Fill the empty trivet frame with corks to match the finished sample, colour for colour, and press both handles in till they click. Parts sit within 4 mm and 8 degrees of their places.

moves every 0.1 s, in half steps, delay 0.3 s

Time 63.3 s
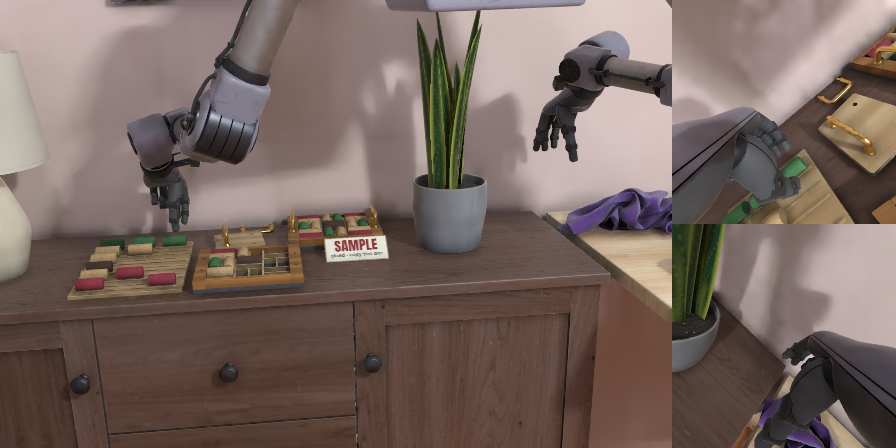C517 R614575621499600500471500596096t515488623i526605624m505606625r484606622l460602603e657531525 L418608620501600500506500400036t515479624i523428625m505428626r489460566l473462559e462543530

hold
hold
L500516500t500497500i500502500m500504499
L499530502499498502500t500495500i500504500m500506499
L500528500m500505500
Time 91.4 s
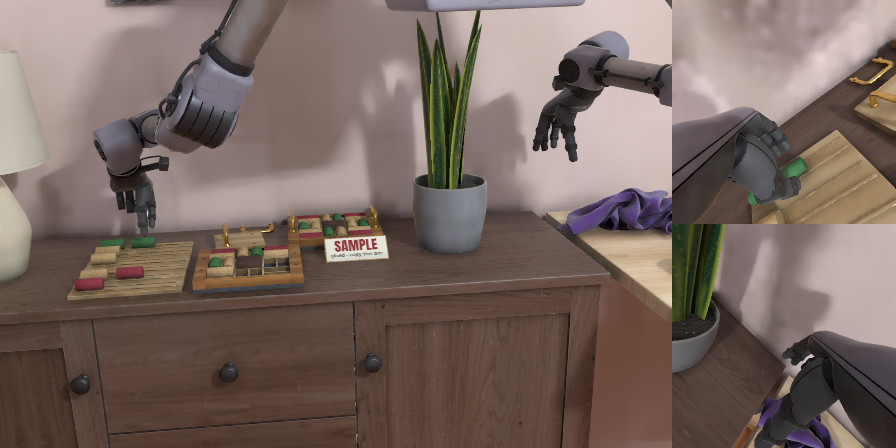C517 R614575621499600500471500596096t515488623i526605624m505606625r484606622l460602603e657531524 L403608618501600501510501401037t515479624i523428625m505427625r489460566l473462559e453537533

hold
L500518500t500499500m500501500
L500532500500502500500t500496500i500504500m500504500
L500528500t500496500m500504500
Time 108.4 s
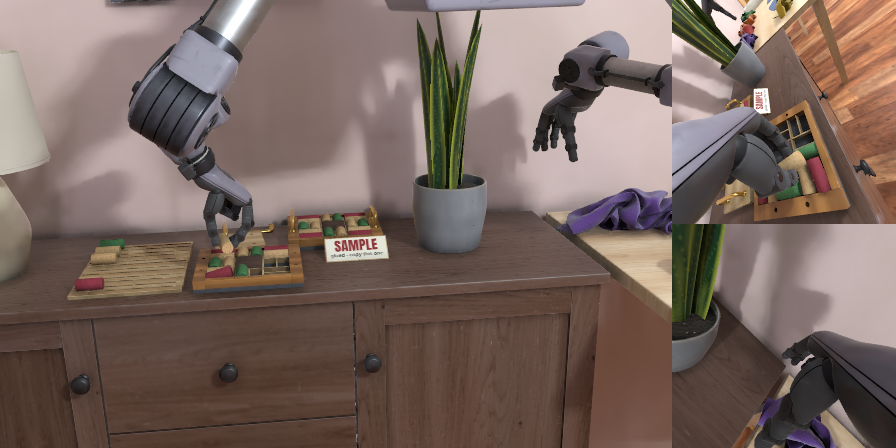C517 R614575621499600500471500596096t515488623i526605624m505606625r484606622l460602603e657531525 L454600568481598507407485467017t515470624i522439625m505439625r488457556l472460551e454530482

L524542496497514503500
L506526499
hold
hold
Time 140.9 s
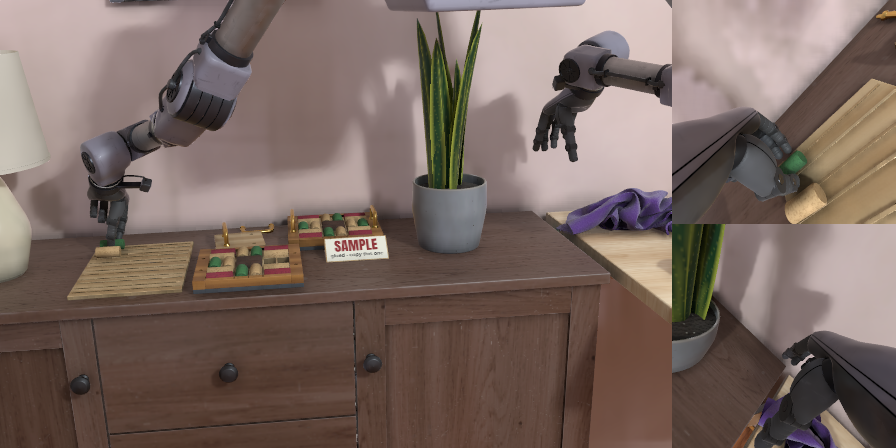C517 R614575621499600500471500596096t515488623i526605624m505606625r484606622l460602603e657531525 L386614617479598498510500400028t515474625i522432626m505431626r489460566l473462559e452533545

Lt500500499i500502500m500506500
Lt500496499i500503499m500502499
Lt501491497i500505498m500503498r500500498l500500499
Lt501486496i500506498m500504497r500500497l500500497
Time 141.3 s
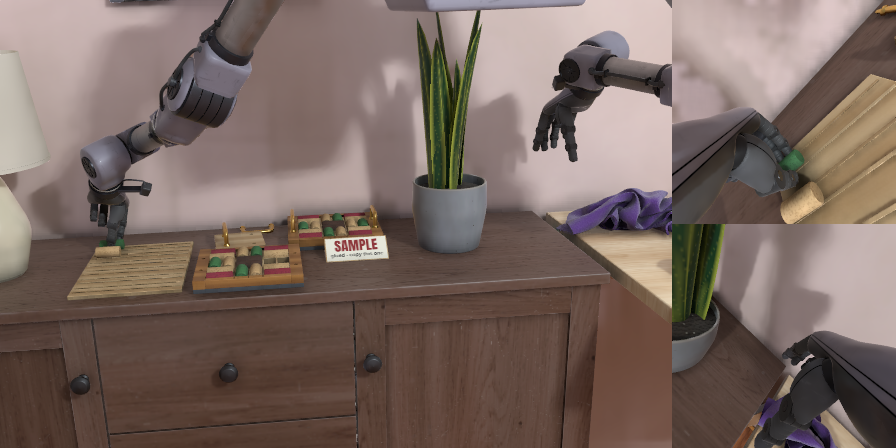C517 R614575621499600500471500596096t515488623i526605624m505606625r484606622l460602603e657531525 L386615617479598498510500400019t515471625i522438626m505437626r489460566l473462559e452532547

Lt501486496r500500497
L500498500i499507498m500505498r500500497l500500498
L500496500r500500497l500500498
L500492500500502500500t502488497r500500497l500500498
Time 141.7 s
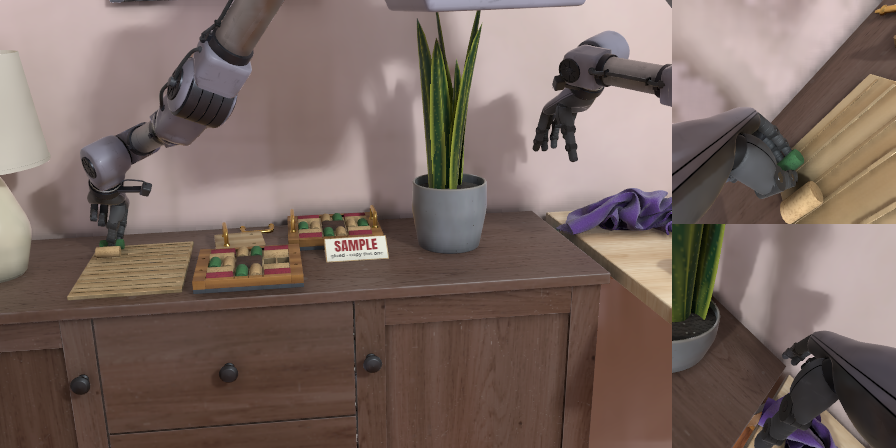C517 R614575621499600500471500596096t515488623i526605624m505606625r484606622l460602603e657531525 L386615617479598498510500400017t515470624i522438626m505438625r489460564l473462557e452532547

L504472498
L512448495501506498500r500499497l500499498
L533440486501518496500
L550446477499530494500
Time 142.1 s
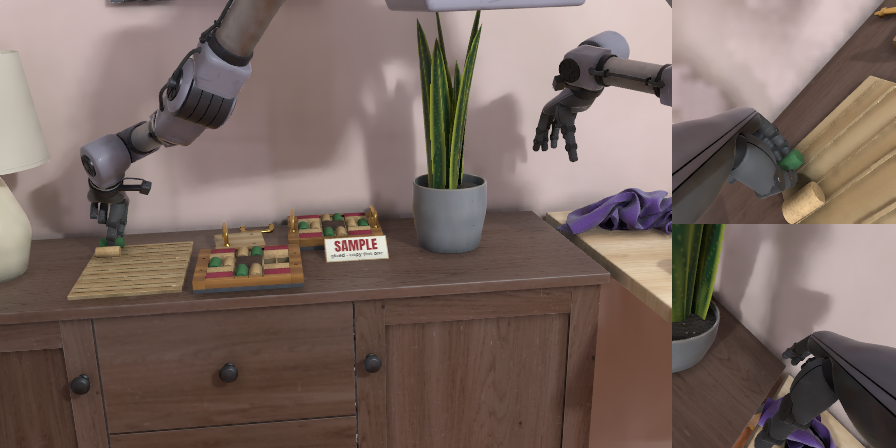C517 R614575621499600500471500596096t515488623i526605624m505606625r484606622l460602603e657531525 L386614617479598498509500400017t515470624i522438626m505438625r489460560l473462555e452532546

L563458472501536493500r500499498l500499498
L567468470502538491500
L568476468502538491500
L573480469501540490500t501488497r500498499l500499499
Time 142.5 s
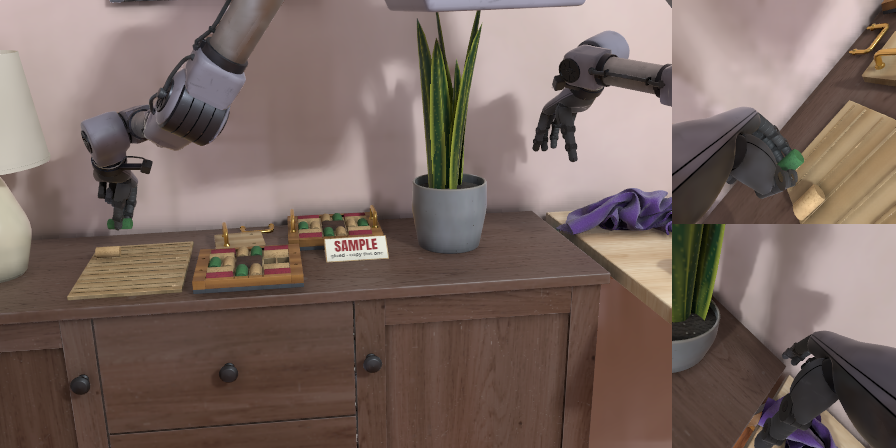C517 R614575621499600500471500596096t515488623i526605624m505606625r484606622l460602603e657531525 L394602614481598501494500400017t515470624i522438626m505438625r488459558l473461553e450536532

L577484468501540490500
L577488468502538491500
L579492465502540491500
L582494464501540490500
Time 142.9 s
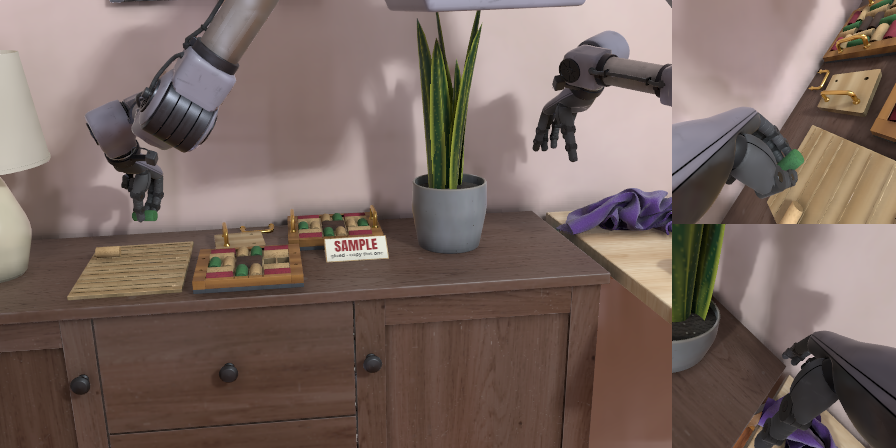C517 R614575621499600500471500596096t515488623i526605624m505606625r484606622l460602603e657531525 L409597608487599506468502405017t515470624i522438626m505438625r488457556l472460551e448535518

L585496464501540490500
L586498465501538493500
L588502464501538493500
L588506464501540490500
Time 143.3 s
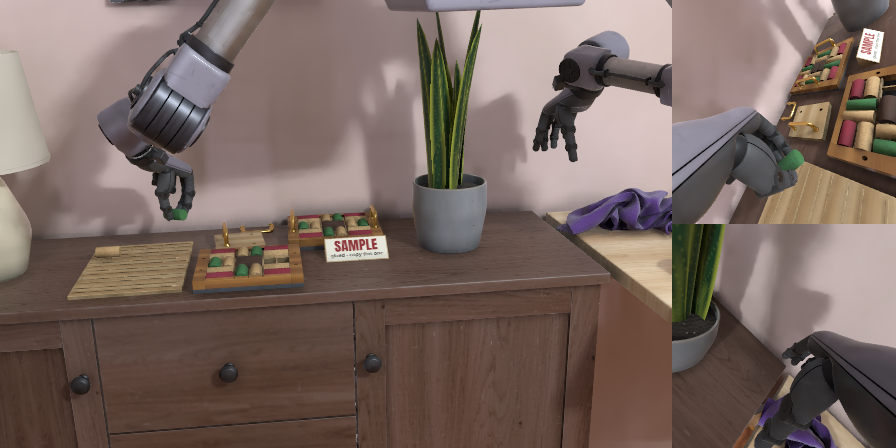C517 R614575621499600500471500596096t515488623i526605624m505606625r484606622l460602603e657531525 L426595601494599510443505418017t515470624i522438626m505438625r488457555l472459551e447534508

L585510464501540490500
L581512466501540490500
L579514467501538493500
L575518469501538493500
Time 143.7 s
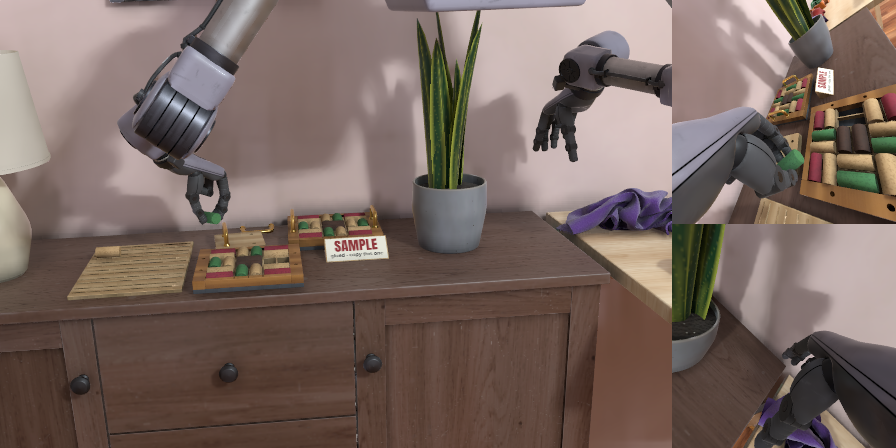C517 R614575621499600500471500596096t515488623i526605624m505606625r484606622l460602603e657531525 L446596593503599511421509439017t515470624i522438626m505438625r488457555l472459551e451535502

L571522471501538493500
L568526471499540492500
L571536471499540492500
L570546472501536493500
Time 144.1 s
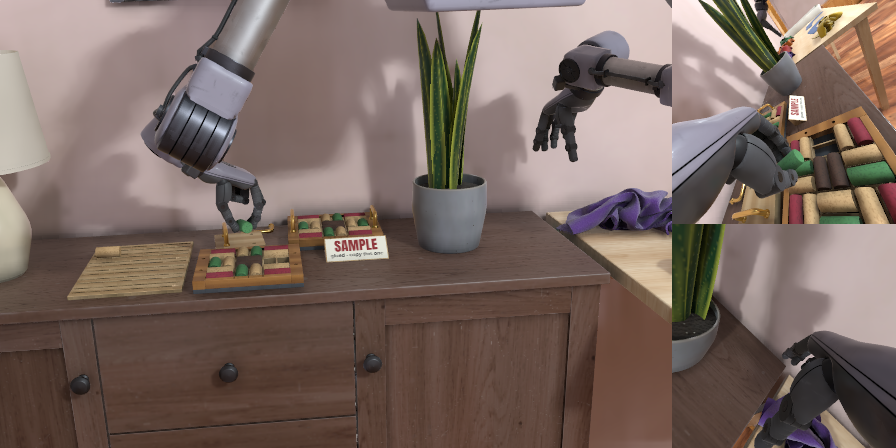C517 R614575621499600500471500596096t515488623i526605624m505606625r484606622l460602603e657531525 L460599588509599511409513460017t515470624i522438626m505438625r488457555l472459551e457539501

L552548481499526494500
L526542491500516497500
L507524498
hold
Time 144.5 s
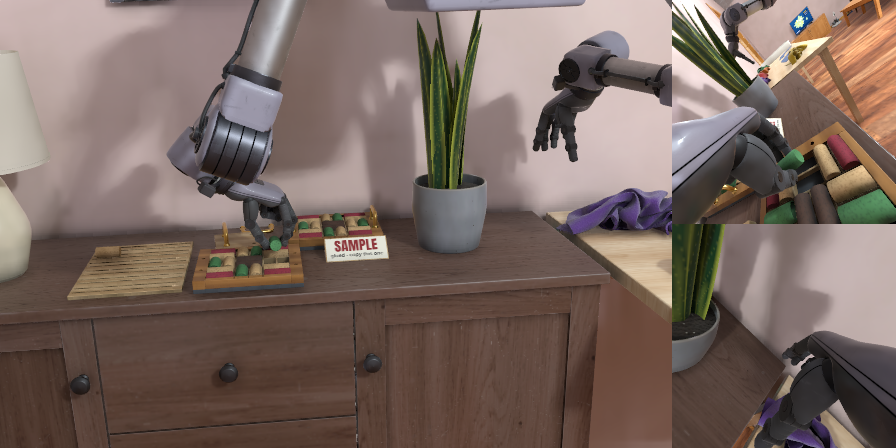C517 R614575621499600500471500596096t515488623i526605624m505606625r484606622l460602603e657531525 L475607582517598508403518485017t515470624i522438626m505438625r488457555l472459551e469545505

hold
L500500500
Lt501491498i500505499m500504499
L499502504498500499500t500497499i500502499m500501499
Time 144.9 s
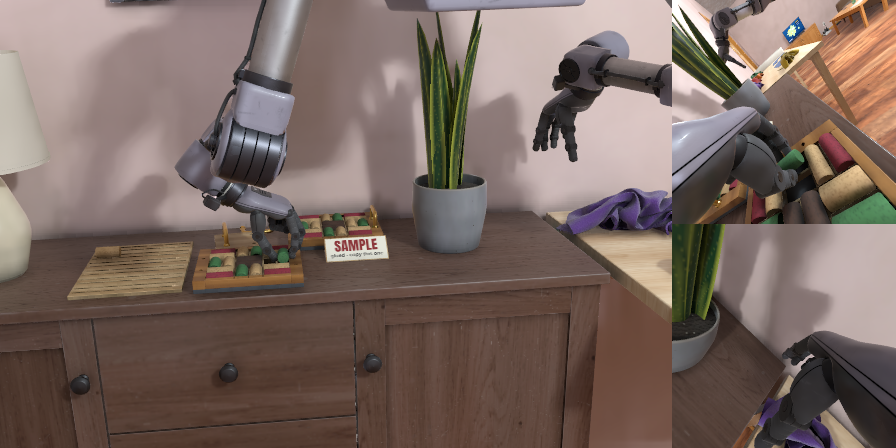C517 R614575621499600500471500596096t515488623i526605624m505606625r484606622l460602603e657531525 L477611581518598507402519489017t515470624i522438626m505438625r488457555l472459551e474548508

L499504507498498499500t500501500i500499500m500499500
L499504507500498500500
L499504502504500501500t500501500i500499500m500499500
L498502499507500501500i500499500m500499500
Lt500503500i500497500m500497500
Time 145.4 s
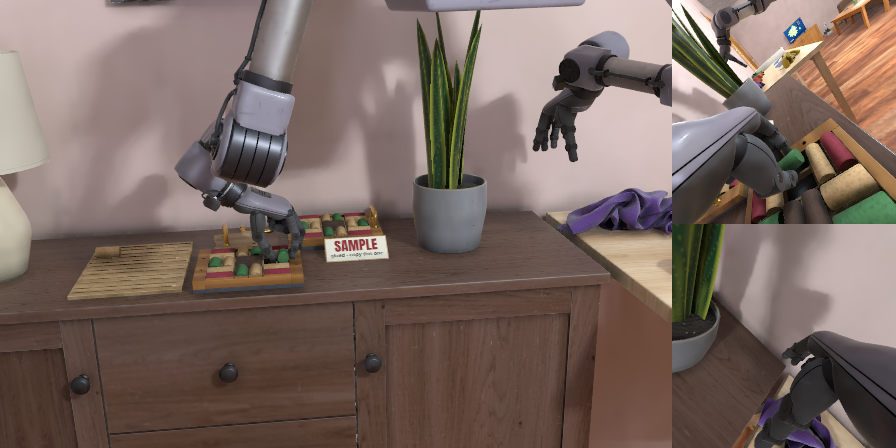C517 R614575621499600500471500596096t515488623i526605624m505606625r484606622l460602603e657531525 L476612582518598507403519488020t515471624i522437626m505437625r488457555l472459551e474548509

Lt500506500i501492500m500494500r500501503l500501502
L500496500502500501500t500507500i501489499m500493500r500501505l501502505
L494474501502498501500t500504500i501490499r500501505l501503506
L485452503500492500500i500497500m500497500r500501505l500502505
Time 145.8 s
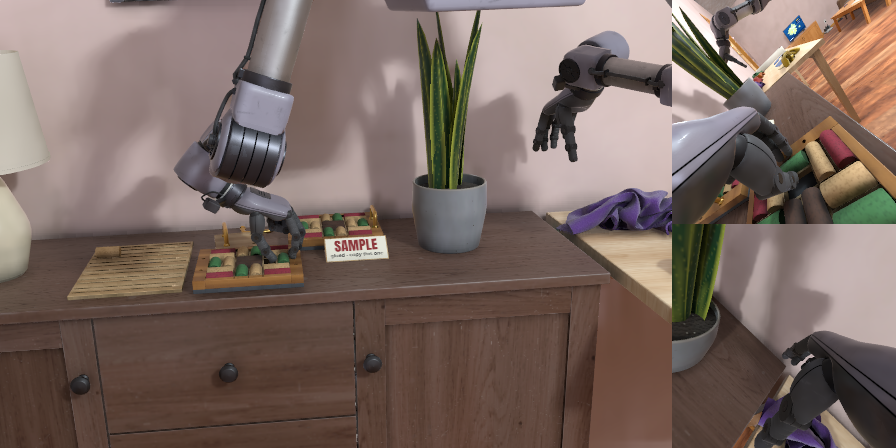C517 R614575621499600500471500596096t515488623i526605624m505606625r484606622l460602603e657531525 L476612582518598510403519489024t515473624i522435626m505434625r488457555l472459551e473547508

L464450509499480502500i500501501r500501505l500501504
L449462514497470503500i500503501r500502504
L439474517497466503500i500502500r500501503
L438480518497464503500
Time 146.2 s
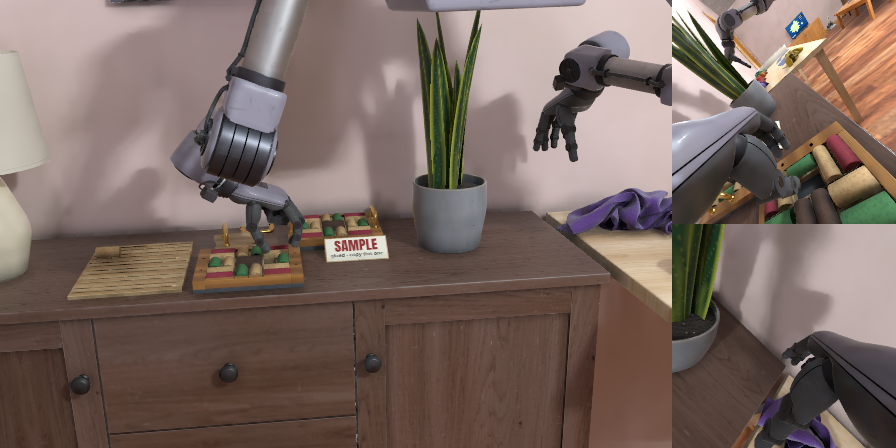C517 R614575621499600500471500596096t515488623i526605624m505606625r484606622l460602603e657531525 L473605583516598511403518482037t515479624i523425625m505428626r489459563l473463558e468545504

L435486519498462506500r500500501
L434488520498462506500
L428492521499462504500
L424494522499464504500
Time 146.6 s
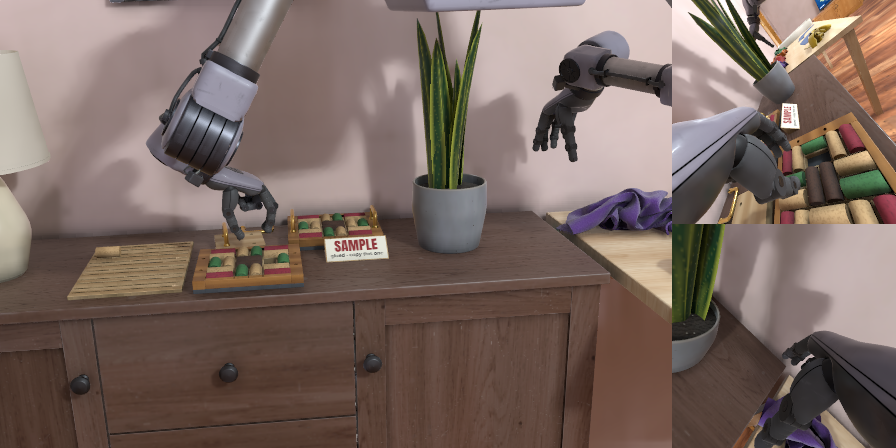C517 R614575621498600500471500596096t515488623i526605624m505606625r484606622l460602603e657531525 L461600586512599512409515461036t515479624i523428625m505427626r489460566l473463559e459540500

L421496523498464506500
L420496524498462506500
L417498524498462506500
L417502524498462506500
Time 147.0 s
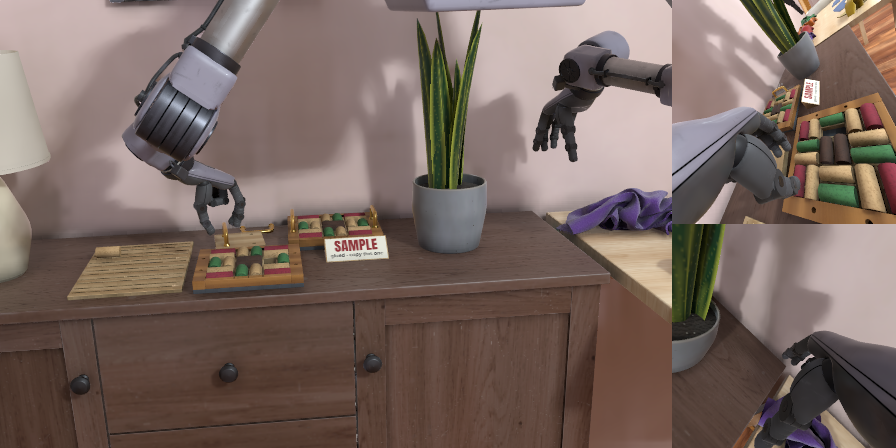C517 R614575621499600500471500596096t515488623i526605624m505606625r484606622l460602603e657531525 L446599590505599512422511438036t515479624i523427625m505427626r489460566l473463559e451534499

L419504526498462506500
L417506524498462506500
L420508524498464506500
L421510523498462506500
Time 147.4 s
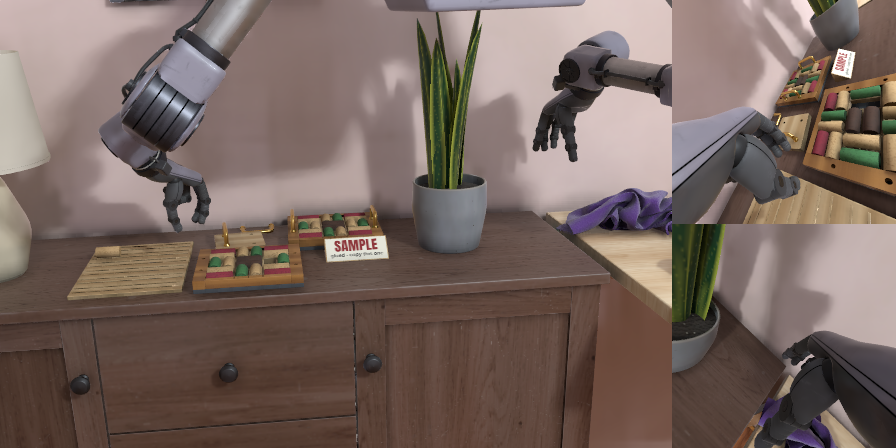C517 R614575621499600500471500596096t515488623i526605624m505606625r484606622l460602603e657531525 L426599596498599510445507417036t515479624i523427625m505427626r489460566l473463559e446531502

L425514524498462506500
L427516522496462507500
L432518522495464506500
L435520521496464505500
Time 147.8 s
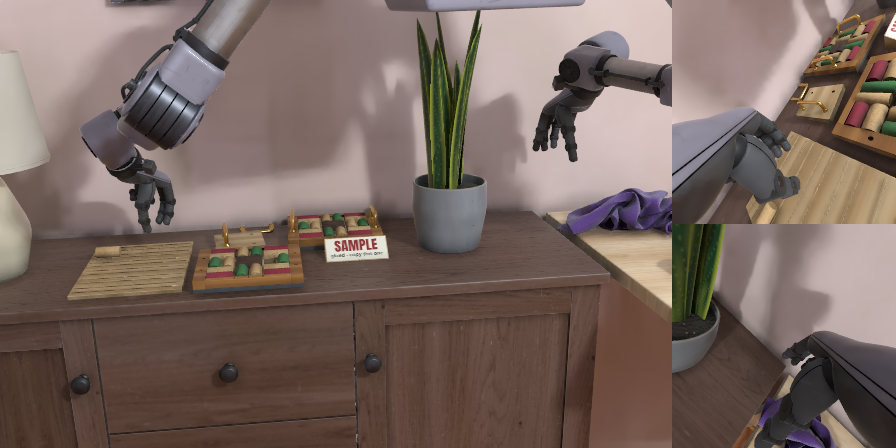C517 R614575621499600500471500596096t515488623i526605624m505606625r484606622l460602603e657531525 L411600600493600507466505406036t515479624i523427625m505427626r489460566l473463559e445532507

L431528523498462506500
L432534522496464507500
L450532516498474506500
L471524510499484504500
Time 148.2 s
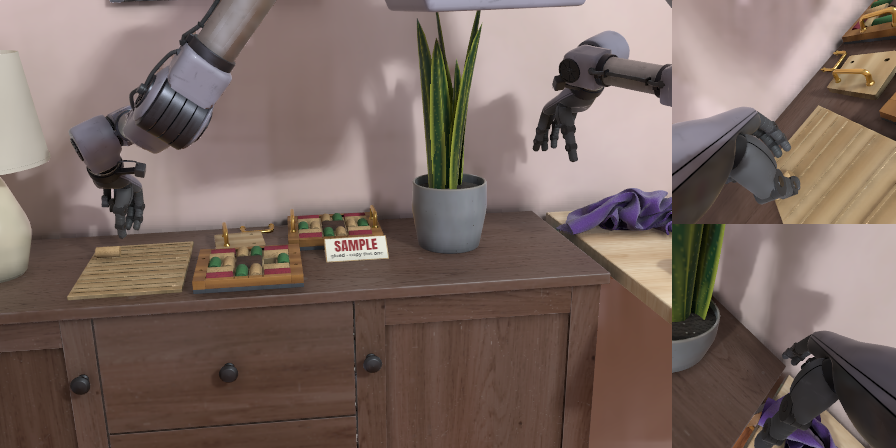C517 R614575621499600500471500596096t515488623i526605624m505606625r484606622l460602603e657531525 L394605604489599502495501400036t515479624i523427625m505427626r489460566l473463559e447534520

L489516504497492503500
hold
hold
hold
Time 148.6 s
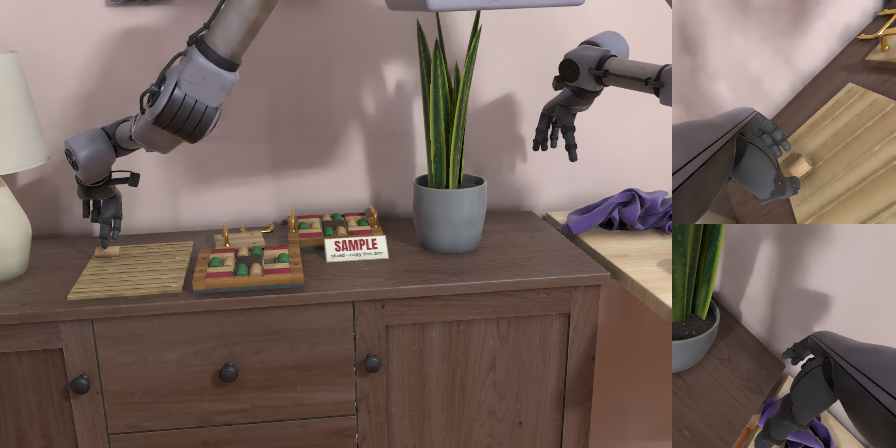C517 R614575621499600500471500596096t515488623i526605624m505606625r484606622l460602603e657531525 L387610606487599499509500400036t515479624i523427625m505427626r489460566l473463559e448534529

L501516496t500498500i500502500m500502500
L501530493500498500500t500495500i500505500m500505500
L501528493m500505500
L500514497t500495500i499505500m500506500
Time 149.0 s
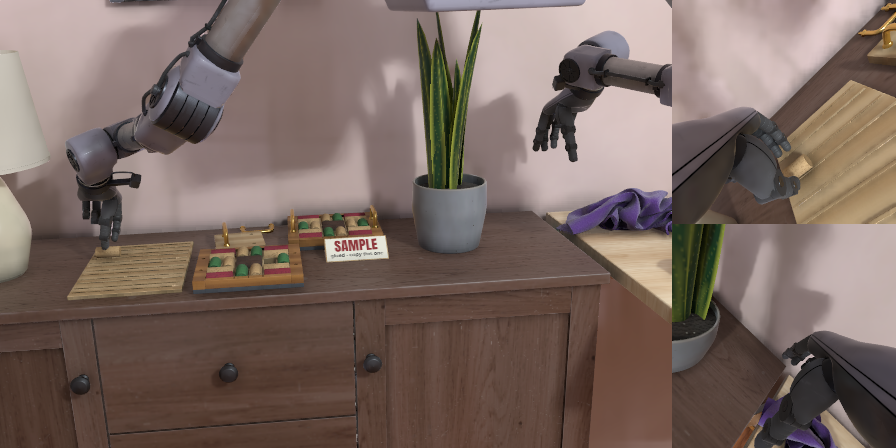C517 R614575621499600500471500596096t515488623i526605624m505606625r484606622l460602603e657531525 L387611606486599498509499400035t515478624i523428625m505428625r489460566l473463559e449535531

Lt500496500i499505500m500506500
Lt500496500i499505500m500506500
Lt500496500i499506500m500506500
Lt500501500i500504500m500500499
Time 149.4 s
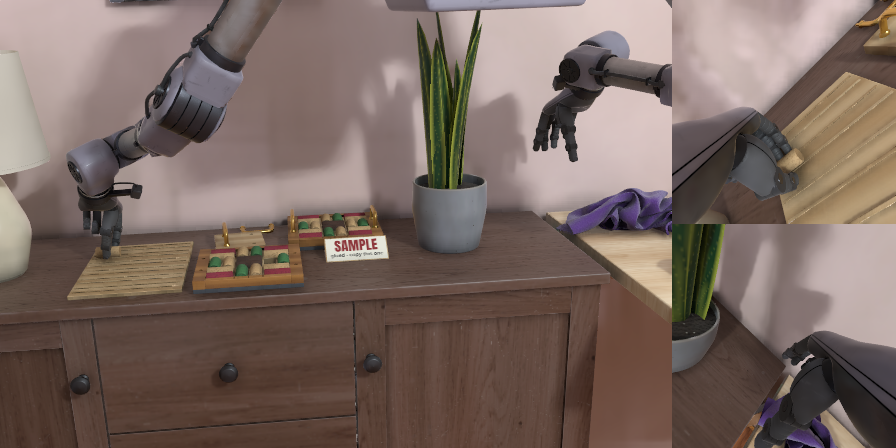C517 R614575621499600500471500596096t515488623i526605624m505606625r484606622l460602603e657531525 L387615605486599498510499400023t515472624i522434626m505435626r489460566l473463559e449535532

Lt501496499i500502499m500502499
Lt501491497i500503498m500504498r500500497l500499498
Lt501487497i500505498m500506498l500500497
Lt501489497r500500497
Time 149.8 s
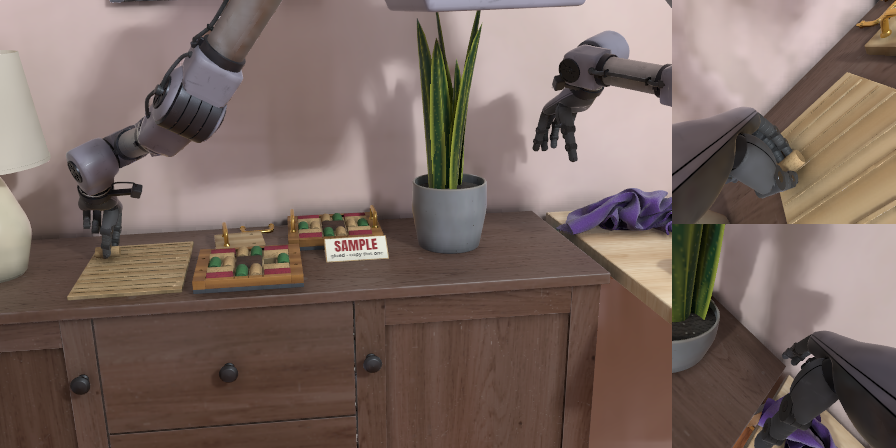C517 R614575621499600500471500596096t515488623i526605624m505606625r484606622l460602603e657531525 L387615606486599498510500400019t515472625i522437626m505437625r489460566l473463559e449535532

L500498500i500506498r500500497l500500498
L500492500l500500498
L504470498501502498500r500500497l500500498
L513446497501506498500
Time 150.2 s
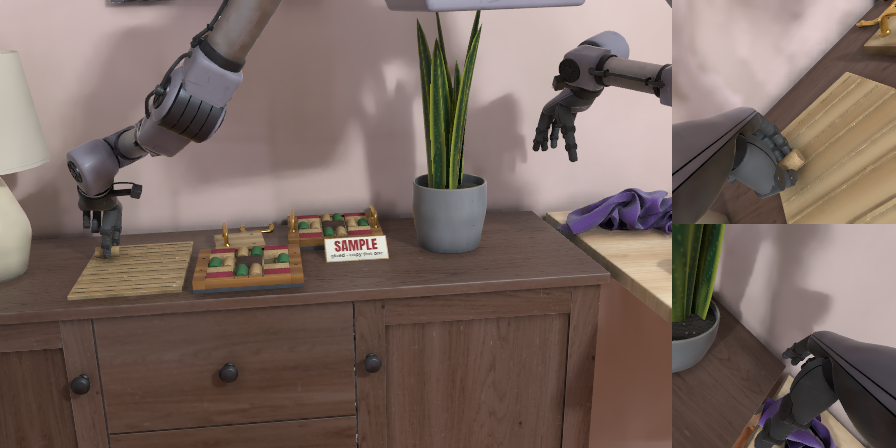C517 R614575621499600500471500596096t515488623i526605624m505606625r484606622l460602603e657531525 L387615605486599498510499400017t515470624i522437625m505438625r489460562l473463556e449535532

L529440490500518497500r500499497l500499498
L547444484498530493500
L558456481496536492500
L561466480496538492500t501489497r500499498l500499498
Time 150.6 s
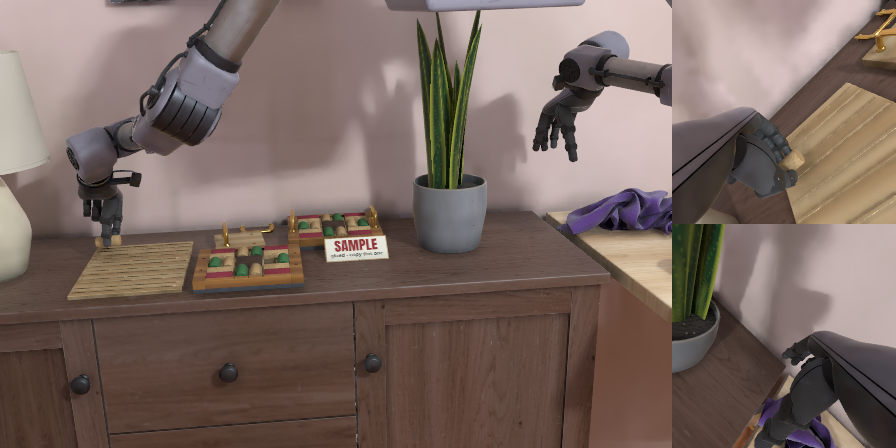C517 R614575621499600500471500596096t515488623i526605624m505606625r484606622l460602603e657531525 L389607605486599499507500400017t515470624i522437625m505438625r489460559l473463554e448535527

L564476480498540490500
L565480481498540490500
L566484480498538490500
L570488478498538490500
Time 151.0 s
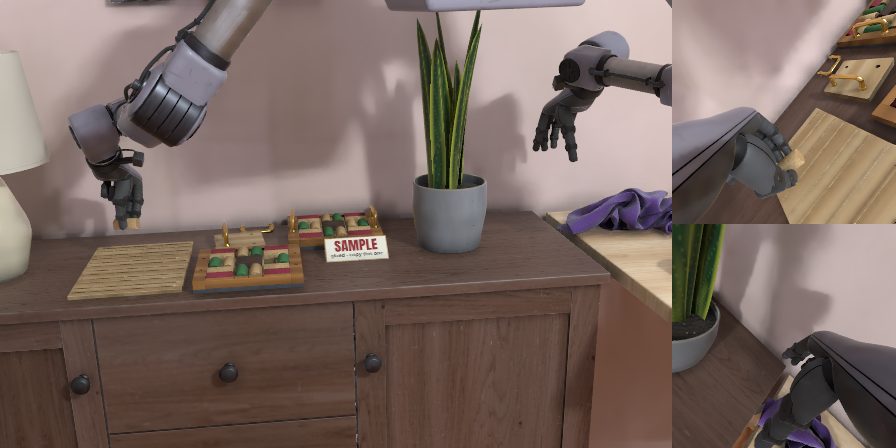C517 R614575621499600500471500596096t515488623i526605624m505606625r484606622l460602603e657531525 L402598601491600500478498403017t515470624i522437625m505438625r488458556l472461552e444532513

L575492476498538490500
L577494476498540490500
L579496477498540490500
L579500477498540490500
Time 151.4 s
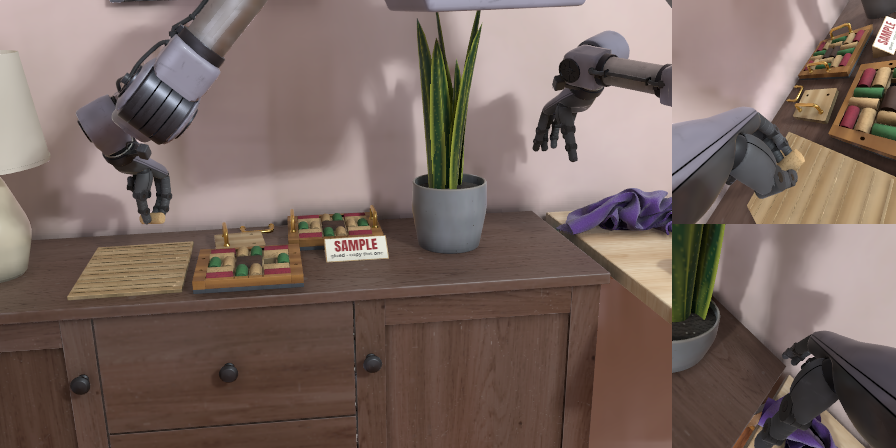C517 R614575621499600500471500596096t515488623i526605624m505606625r484606622l460602603e657531525 L415595597496600500455498411017t515470624i522437625m505438625r488458556l472461551e443530509

L580502476496540492500
L580506476496538492500
L578508479496538492500
L578512479498540490500
